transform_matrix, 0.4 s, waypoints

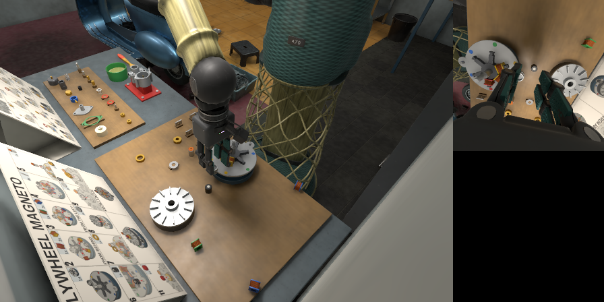R 735 -16 139, -1 0 -100, 93 -36 -1, 36. Base. Camera 1115 207 655, -60 -30 -74, -48 88 3
matrix: 0.359 0.933 -0.006 0.735 0.933 -0.359 0.002 -0.016 0.000 -0.006 -1.000 0.139; gripper: 0.036
base: 0.000 0.000 0.000

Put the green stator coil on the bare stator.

matrix: 0.385 0.923 0.007 0.881 0.923 -0.385 0.002 0.043 0.005 0.006 -1.000 0.092
